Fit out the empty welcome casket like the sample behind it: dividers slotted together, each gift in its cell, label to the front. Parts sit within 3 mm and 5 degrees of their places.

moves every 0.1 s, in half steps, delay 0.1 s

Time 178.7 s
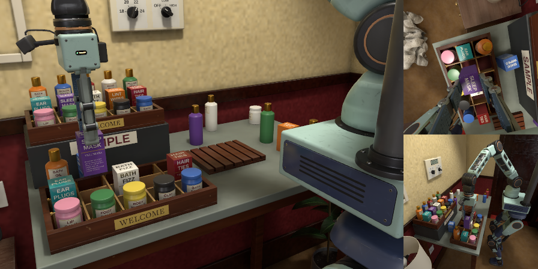C519 R444555407500600501453500588042e520447421

R502540500e489518513
R502520502e495512512
Re498502504
hold
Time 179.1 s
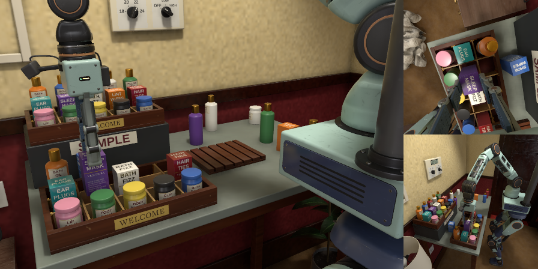C519 R444562407500600500453500588042e518449423

hold
R500514498
R500530498
R502542498
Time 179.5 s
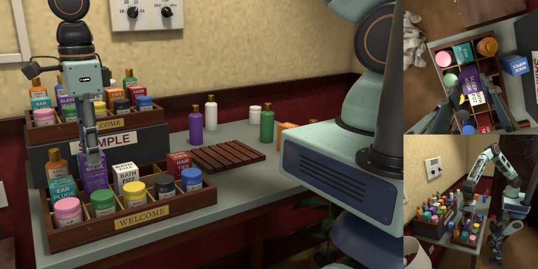C519 R444564407500600500453500588042e517450423

R500542500
R500534500
R500522500
R500510500
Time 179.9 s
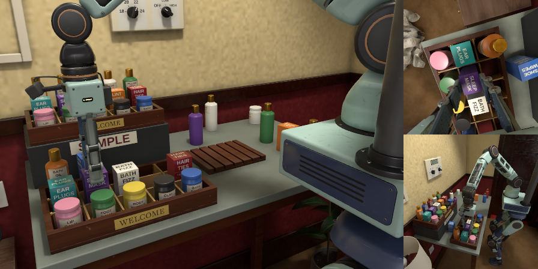C519 R444573407500600500453500588042e514454424

R500504500500500500506
hold
hold
hold
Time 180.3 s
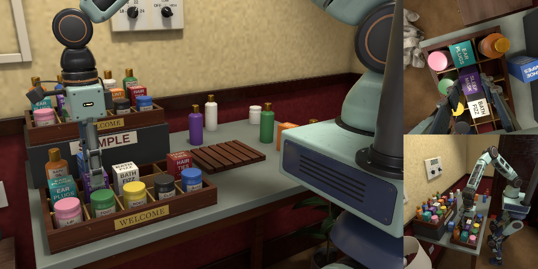C519 R444573407500600500453500588048e514454424

hold
hold
R500490500
R500474500
R504452504
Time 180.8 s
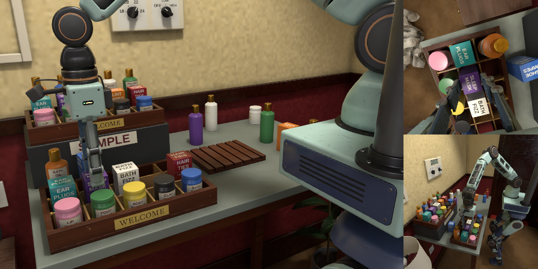C519 R444571407500600500453500588048e515452423

R511436511
R529436531500498500500
R553446554
R577464572498496498500
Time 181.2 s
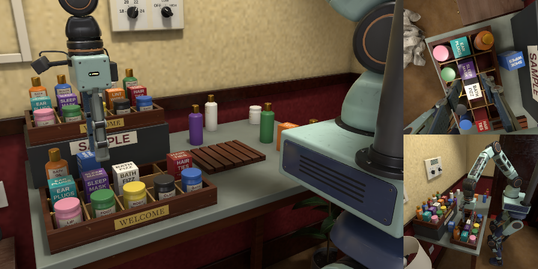C519 R451558413499600501452499588048e526444425

R594484580498496498490
R602496581500496498500
R605498575500496498500
R608500569500496498500e582470506
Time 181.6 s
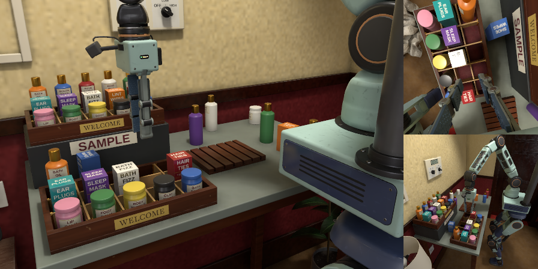C519 R473555431500600500449500586039e544434428

R612500568500496498500
R614500564500496498500
R613500558500496500500
R615500554500496498500
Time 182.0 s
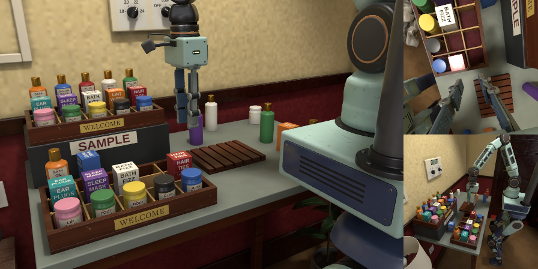C519 R498556445499600500446499584038e562428426

R616500550500496498500
R620500546500496498500
R624498541500494498500
R625498535500494498500
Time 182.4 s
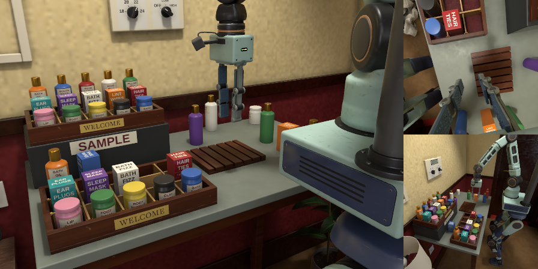C519 R524555455499600500443499582038e574423417

R628500531500496498500
R628500525500496498500
R633500520500496498500
R629500513500496496500
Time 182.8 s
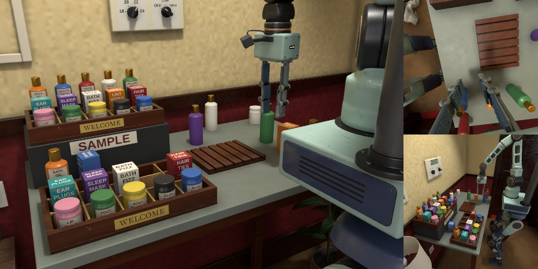C519 R552556460499600500441499581038e579421407

R618498510500496496500
R586498505500496498500
R556498502
R524500500
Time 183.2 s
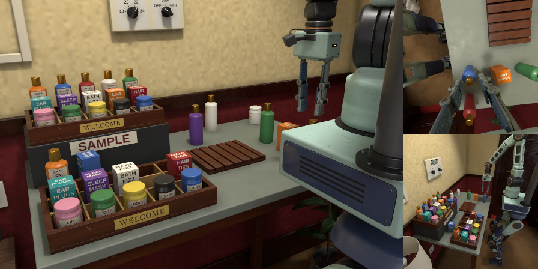C519 R572555462499600500439499579038e580420403

R506500501
hold
hold
R500508500
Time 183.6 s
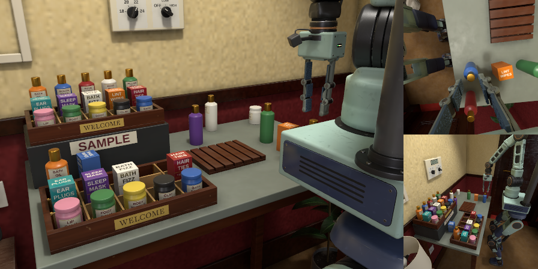C519 R573555462500600500439500579038e580420403

R500518500
R500530500500498500500
R498538500e532510543
R498534500e528510539
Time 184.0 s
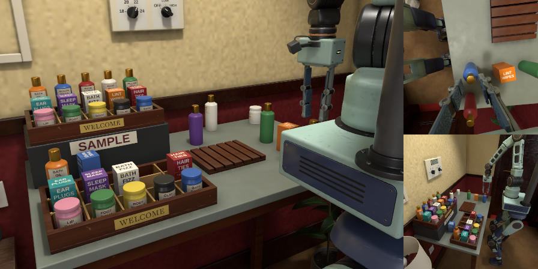C519 R573562461500600500438500579038e585422410

R498522502e516508524
R498510500
hold
hold
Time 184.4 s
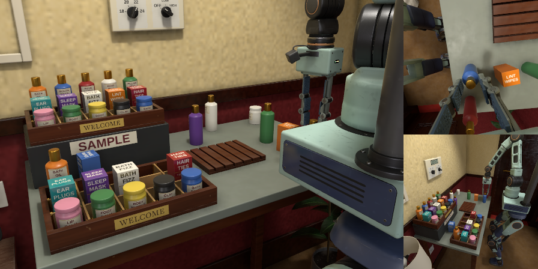C519 R572565461500600500439500579038e587423413

R500500500500500500479
hold
hold
hold
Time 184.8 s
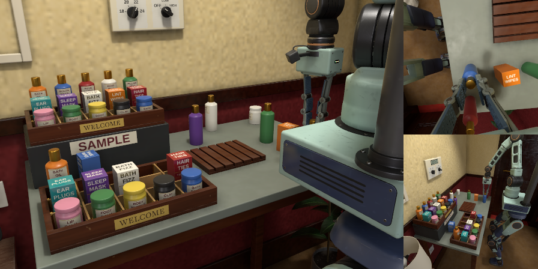C519 R572565461500600500439500579022e587423413

hold
hold
R500500500500500500495
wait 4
R502488500
R498474502
R481454506500506500500
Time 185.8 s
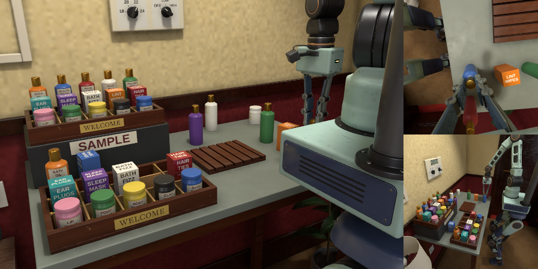C519 R573563462500600500439500579021e586422411

R458438514500514500500
R422442520500524500500
R387456527500534500500
R371476527500540500500
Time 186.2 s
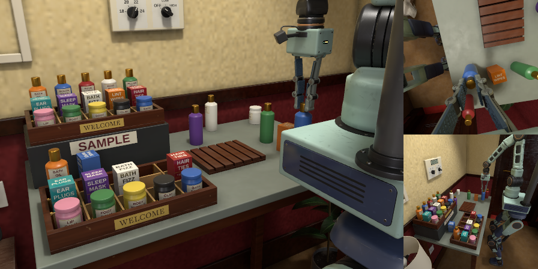C519 R560551465501600500450500587022e579420406

R367492525500542502500
R365500520502544504500
R368500513502544502500
R369500501502544502500
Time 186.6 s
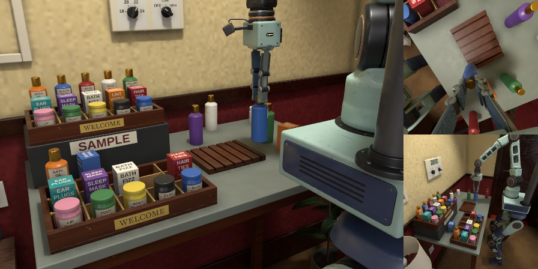C519 R530549470501600500480500598022e575425422

R374502489502544502500
R377500479500544502500
R378500471500544502500
R381500464502544502500
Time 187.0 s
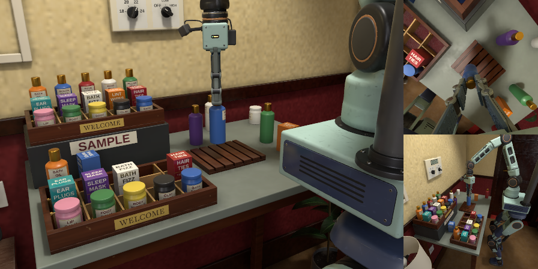C519 R503549467501600500513500599022e562430431

R386500456502544502500
R387498446502544504500e433524507
R389500440500544502500
R390500431500544502500
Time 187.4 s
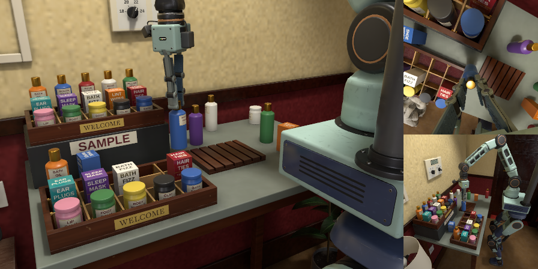C519 R477549457501600500545499589022e546436432

R393500425500544502500
R398498415502544502500
R401500409502544502500
R409502406500542502500
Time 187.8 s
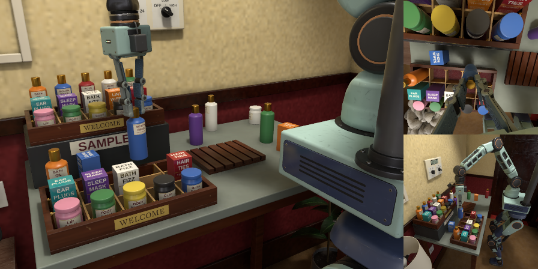C519 R454549439501600500572499570022e529442425

R419502409500538504500
R441506430500528502500
R464510454500518502500
R484508480
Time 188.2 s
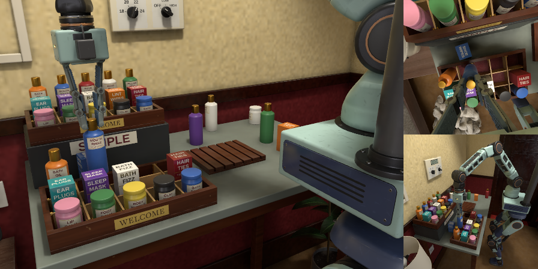C519 R438551422501600500587499550022e518447418

hold
hold
hold
R500514500
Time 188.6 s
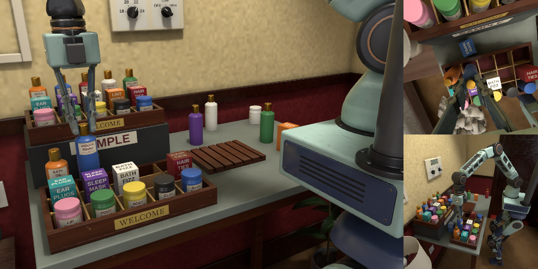C519 R437551420500600500588500548022e518447418

R500530500
R500542500
R500544500e489518511
R500534498
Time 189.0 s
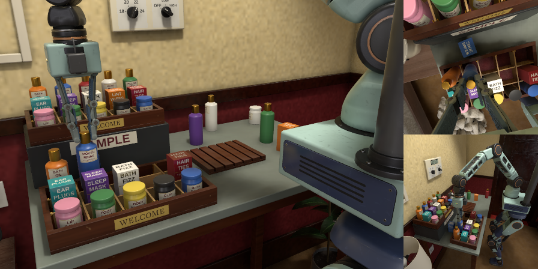C519 R437558420500600500588500548021e515451419

R500522500
R500508500
R500504500500500500510
R500502500500500500505
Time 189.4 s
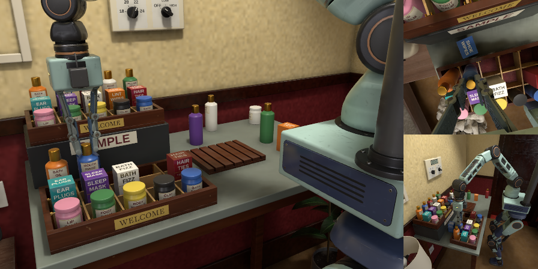C519 R437563420500600500588500548022e514452420

hold
hold
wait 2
R500480500
R500460500
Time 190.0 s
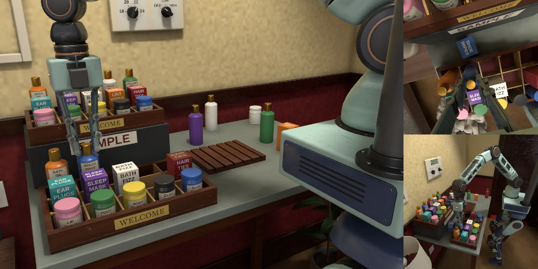C519 R437563420500600500588500548027e515451420

R500458500
R504472502
R515488510500494500500
R532496523500488500500
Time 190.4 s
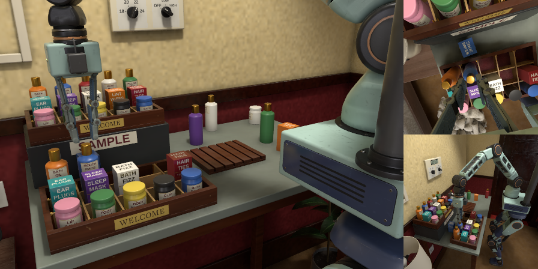C519 R438555421500600500587500549027e518448419

R558498544500480500500
R584498561500472500500
R604500567500466500500
R610500564498464498512
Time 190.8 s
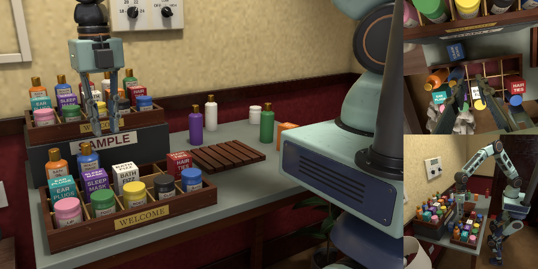C519 R452555431499600501578500563027e531440424

R611500560498462498500e580466524
R613500560500462498500e581468518
R613500556500464498500
R613500554500464498500
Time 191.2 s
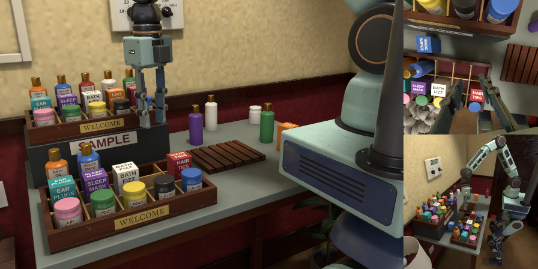C519 R477555445499600500556500583039e549432428

R615500552500462498500
R619500552500462498500
R618500548500464498500
R618500544500462498500
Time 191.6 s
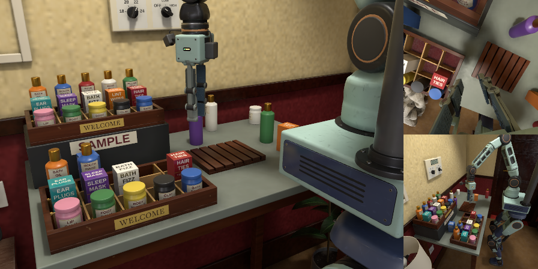C519 R503555456499600500531500595039e564427425

R620498542500462498500
R621498538500462498500
R623500535500462496500
R626500531500462496500
